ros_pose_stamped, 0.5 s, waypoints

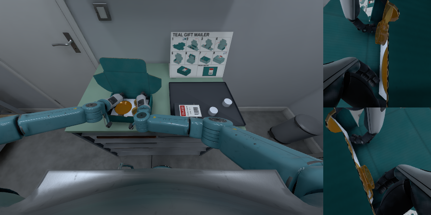R 504 92 56, 54 -20 -82, 82 37 44, 50, tips 16 15 124, 21 80 126, 4 80 125. L 513 275 54, 50 36 -79, -72 67 -15, 49, tips 23 -14 125, 18 -78 124, 4 -78 125. Base. Head 0 56. Camera 115 0 583, 56 0 -83, 0 -100 0
right_pose: {position: {x: 0.5040, y: 0.0923, z: 0.0562}, orientation: {x: 0.558, y: 0.774, z: 0.079, w: 0.289}}
right_gripper: {position: 0.0502}
right_thumb: {thumb_x: 0.0159, thumb_y: 0.0149, thumb_z: 0.1243}
right_index: {index_x: 0.0214, index_y: 0.0799, index_z: 0.1257}
right_middle: {middle_x: 0.0036, middle_y: 0.0803, middle_z: 0.1253}
left_pose: {position: {x: 0.5131, y: 0.2751, z: 0.0543}, orientation: {x: -0.400, y: 0.857, z: 0.060, w: 0.321}}
left_gripper: {position: 0.0488}
left_thumb: {thumb_x: 0.0230, thumb_y: -0.0145, thumb_z: 0.1245}
left_index: {index_x: 0.0179, index_y: -0.0781, index_z: 0.1243}
left_middle: {middle_x: 0.0040, middle_y: -0.0785, middle_z: 0.1254}
base: {forward: 0.0000, left: 0.0000, turn_left: 0.000}
head: {pan: 0.001, tilt: 0.980}

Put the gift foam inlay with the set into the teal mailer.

right_pose: {position: {x: 0.5030, y: 0.0949, z: 0.0522}, orientation: {x: 0.560, y: 0.773, z: 0.084, w: 0.285}}
right_gripper: {position: 0.0489}
right_thumb: {thumb_x: 0.0266, thumb_y: 0.0153, thumb_z: 0.1231}
right_middle: {middle_x: 0.0046, middle_y: 0.0803, middle_z: 0.1258}
left_pose: {position: {x: 0.5098, y: 0.2701, z: 0.0568}, orientation: {x: -0.331, y: 0.871, z: 0.173, w: 0.319}}
left_gripper: {position: 0.0329}
left_thumb: {thumb_x: 0.0161, thumb_y: -0.0258, thumb_z: 0.1227}
left_index: {index_x: 0.0205, index_y: -0.0719, index_z: 0.1245}
left_middle: {middle_x: 0.0038, middle_y: -0.0755, middle_z: 0.1252}
base: {forward: 0.0000, left: -0.0003, turn_left: 0.000}
head: {pan: 0.004, tilt: 0.978}
